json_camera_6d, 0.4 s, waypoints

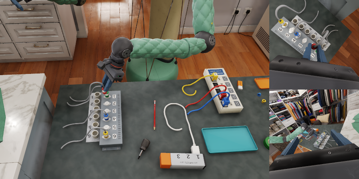R -439 -385 878, 68 63 -38, -74 59 -33, 110. L -136 -12 928, -41 75 51, -53 -65 54, 19. Camera 855, 1 -64 -77
{"right": {"position": [-0.439, -0.385, 0.878], "rotation": [-0.015, -0.499, -0.866, -0.737, 0.592, -0.328], "gripper": 0.110}, "left": {"position": [-0.136, -0.012, 0.928], "rotation": [-0.740, 0.046, -0.671, -0.530, -0.654, 0.539], "gripper": 0.019}}

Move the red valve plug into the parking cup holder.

{"right": {"position": [-0.438, -0.384, 0.879], "rotation": [-0.016, -0.500, -0.866, -0.737, 0.591, -0.328], "gripper": 0.110}, "left": {"position": [-0.167, -0.076, 0.956], "rotation": [-0.737, 0.036, -0.675, -0.525, -0.660, 0.538], "gripper": 0.000}}
